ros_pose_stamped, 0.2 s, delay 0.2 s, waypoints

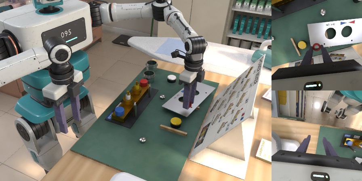R 374 -204 173, 0 0 -100, -21 98 0, 56. L 571 237 79, 2 1 -100, -6 100 0, 35. Base. Camera 944 -594 762, -50 65 -57, 79 62 0
right_pose: {position: {x: 0.3737, y: -0.2043, z: 0.1726}, orientation: {x: 0.104, y: -0.995, z: 0.001, w: 0.002}}
right_gripper: {position: 0.0564}
left_pose: {position: {x: 0.5709, y: 0.2374, z: 0.0791}, orientation: {x: -0.029, y: 1.000, z: 0.003, w: 0.008}}
left_gripper: {position: 0.0347}
base: {forward: 0.0000, left: 0.0000, turn_left: 0.000}

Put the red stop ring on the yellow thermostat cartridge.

right_pose: {position: {x: 0.3740, y: -0.2039, z: 0.1728}, orientation: {x: 0.104, y: -0.995, z: 0.002, w: 0.001}}
left_pose: {position: {x: 0.4110, y: 0.2141, z: 0.1249}, orientation: {x: -0.076, y: 0.997, z: 0.002, w: 0.000}}
left_gripper: {position: 0.0002}
base: {forward: 0.0000, left: 0.0000, turn_left: -0.001}
